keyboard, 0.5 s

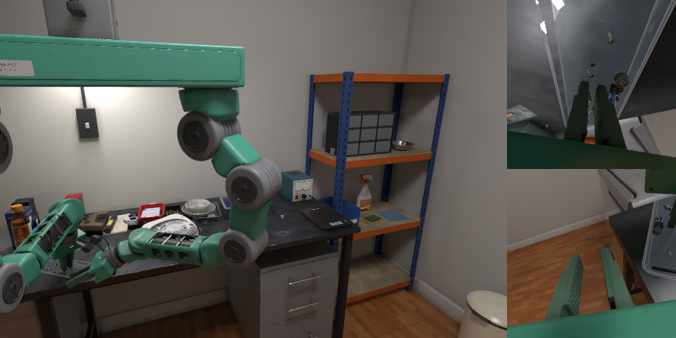R -565 573 762, -88 40 -24, -26 0 96, 26. L -666 621 898, -25 96 12, -42 0 -91, 10. Base. Camera 623, 0 27 96, 100 0 0

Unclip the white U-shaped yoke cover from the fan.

L> r7
